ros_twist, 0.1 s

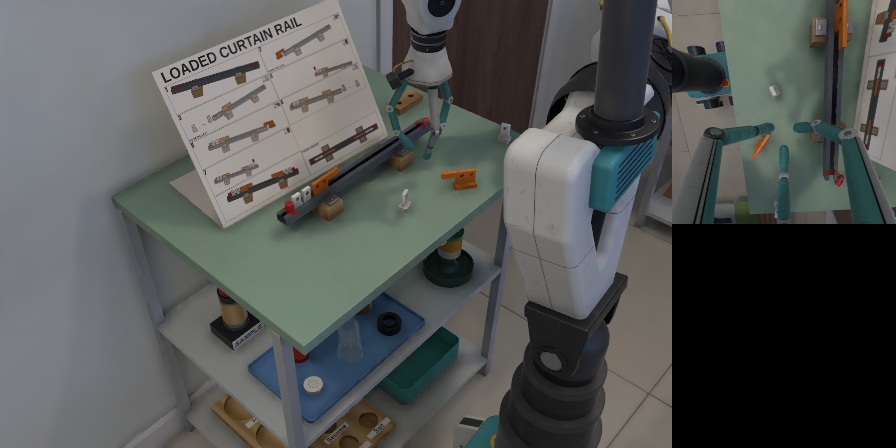R 402 -195 98, 1 1 -100, 79 -61 0, 33, tips 0 -23 199, 20 11 199, -20 12 199. Camera -194 716 864, 50 -56 -66, -77 -64 -4

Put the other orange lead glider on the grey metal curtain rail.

twist: {linear: {x: -0.128, y: -0.126, z: -0.061}, angular: {x: -0.01, y: 0.00, z: -0.05}}
gripper: {position: 0.034}
thumb: {thumb_x: 0.000, thumb_y: 0.000, thumb_z: 0.000}
index: {index_x: 0.000, index_y: 0.000, index_z: 0.000}
middle: {middle_x: 0.000, middle_y: 0.000, middle_z: 0.000}
